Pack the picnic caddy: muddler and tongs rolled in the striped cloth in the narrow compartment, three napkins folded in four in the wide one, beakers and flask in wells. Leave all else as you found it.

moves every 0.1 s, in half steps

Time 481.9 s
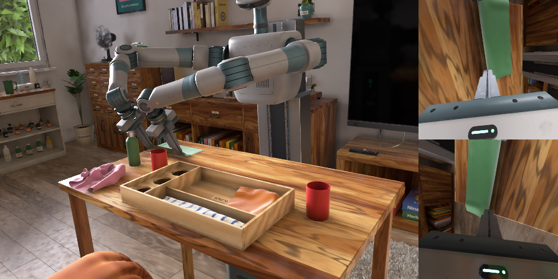C517 R428618618531587537444549433009e411520664 L463618588531588537556452567004e527539530

hold
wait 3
R502498496 L503500497
R501494494 L503496495
R498486491 L501488492
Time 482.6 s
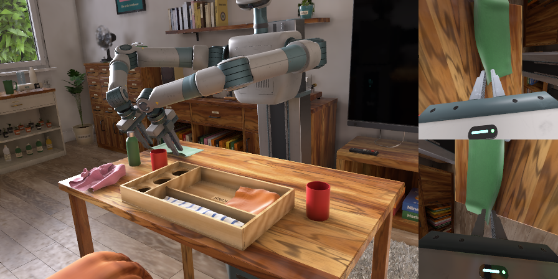C517 R427617617531587537444549433016e411519664 L463617587531588537556452567016e527538530

R497478487 L499480486
R493468485 L498470481e455484558
R490462485498504501500 L499462477498500501500
R487460490496508501500 L507460476497500503500
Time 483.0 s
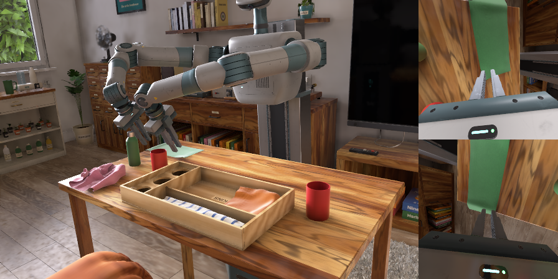C517 R426612615531588537443548433016e412518664 L462612584530588537556452567016e528535529

R487462500493516501500 L517460476494500505500
R486470511490522500500 L528462480492498509500
R485476523487530500500 L538466479490498513500
R484478528484534500500e498514623 L542466481489498515500
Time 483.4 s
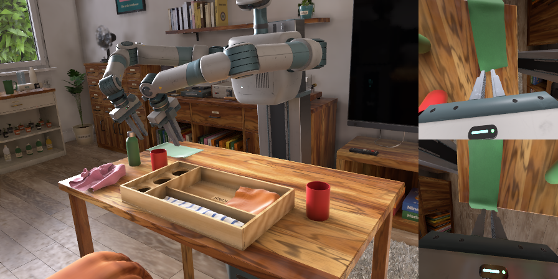C517 R423607618535590527435544438016e411516672 L466605581525591533558459570016e533528524

R487480531483536498500e503516632 L546468480487498516500
R487480531483534498500 L546468480487498516500
R487484531483534496500 L549470481489498515500e499446508
R487486529485534494500 L549474478489500515500e496452511
